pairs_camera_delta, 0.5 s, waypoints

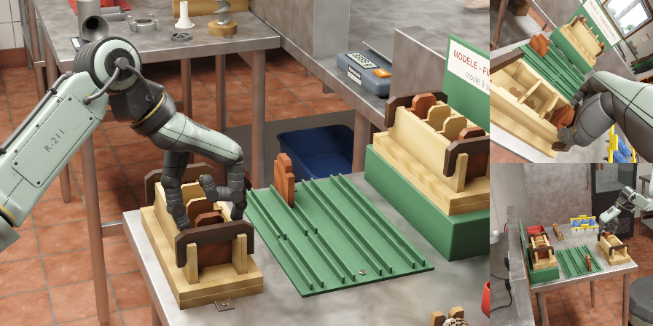R -50 73 1154, 6 95 30, 95 -15 29, 37, tips 20 18 149, 20 96 150, 8 52 89, -13 48 79. Base. Camera 694, 0 -89 -45

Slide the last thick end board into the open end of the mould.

position x=+20 y=-54 z=+19 rotation rx=+0.1 ry=-14.2 rz=-7.4 grip=-2 thumb thumb_x=+0 thumb_y=+1 thumb_z=+0 index index_x=+0 index_y=-2 index_z=+0 middle middle_x=+0 middle_y=+0 middle_z=+0 ring ring_x=+0 ring_y=+0 ring_z=+1 | base forward=-1 left=+0 turn_left=+0.0
